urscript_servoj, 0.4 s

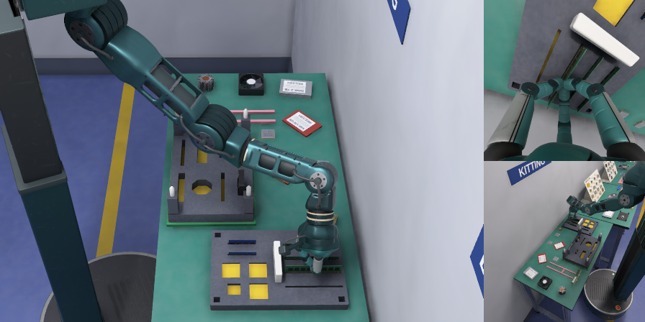R joints 47 46 41 -35 -74 -107, 417 -442 54, 3 5 -100, 41 91 6, 0, tips 0 -10 153, 6 3 151, -6 4 151. Torso joints 731. Base. Camera -128 -1233 1351, 29 64 -71, 92 -40 1
servoj([0.8248, 0.8054, 0.7234, -0.6068, -1.2955, -1.8737])
rq_move(255)
set_thumb([0.000, -0.010, 0.153])
set_index([0.006, 0.003, 0.151])
set_middle([-0.006, 0.004, 0.151])
set_torso([0.731])
set_base([0.000, 0.000, 0.0000])

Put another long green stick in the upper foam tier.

servoj([0.8231, 0.8047, 0.6887, -0.6135, -1.2669, -1.8513])
set_thumb([0.000, -0.001, 0.148])
set_index([-0.005, -0.003, 0.145])
set_middle([0.004, -0.002, 0.145])
set_base([0.000, 0.000, -0.0002])
